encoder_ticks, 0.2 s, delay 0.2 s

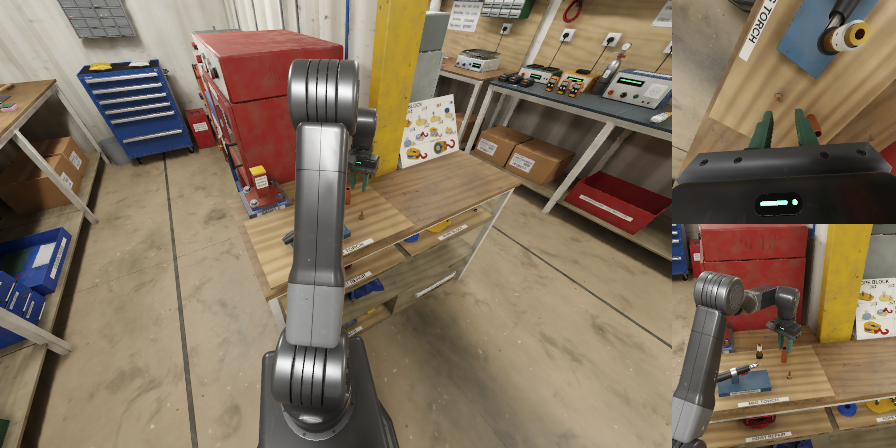R joints 15 43 64 0 73 16, 608 -216 1026, 0 1 -100, 52 86 1, 29. Torso joints 477. Camera -86 -15 1524, 72 -12 -69, -17 -99 0
2222,2537,2782,2053,2876,2226,29,477

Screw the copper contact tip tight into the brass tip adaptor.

2244,2623,2786,2051,2785,2009,29,477
